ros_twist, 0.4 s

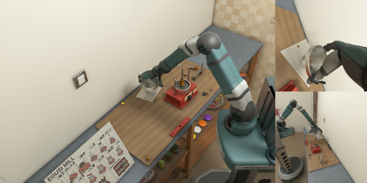R 486 -402 229, -11 -33 -94, 95 -31 0, 96, tips 17 -16 121, 22 112 121, 4 110 124. Base. Camera 426 804 1378, 8 -70 -71, -100 -4 -8

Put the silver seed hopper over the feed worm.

twist: {linear: {x: 0.074, y: 0.258, z: 0.095}, angular: {x: 0.02, y: 0.01, z: 0.45}}
gripper: {position: 0.096}
thumb: {thumb_x: 0.000, thumb_y: 0.000, thumb_z: 0.000}
index: {index_x: 0.000, index_y: 0.000, index_z: 0.000}
middle: {middle_x: 0.000, middle_y: 0.000, middle_z: 0.000}
cmd_vel: {linear: {x: 0.000, y: 0.000}, angular: {z: 0.000}}
